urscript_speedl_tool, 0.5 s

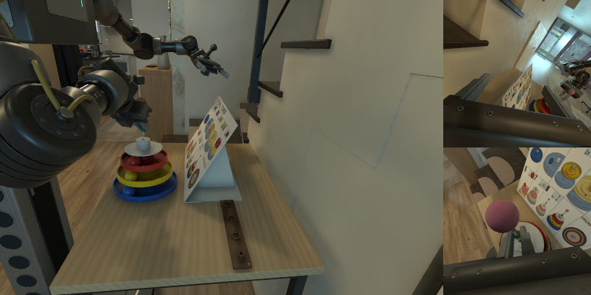R -237 244 697, 16 71 68, 98 0 -22, 14. L -20 97 1058, 44 23 -87, -84 -24 -49, 110. Camera 459, 3 40 92, 100 -6 0

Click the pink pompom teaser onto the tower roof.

speedl(in_tool([-0.027, 0.001, 0.021, 0.00, 0.02, 0.00]), a=5) # right
rq_move(255) # right
speedl(in_tool([0.000, 0.000, 0.000, 0.00, 0.00, 0.00]), a=5) # left
rq_move(0) # left
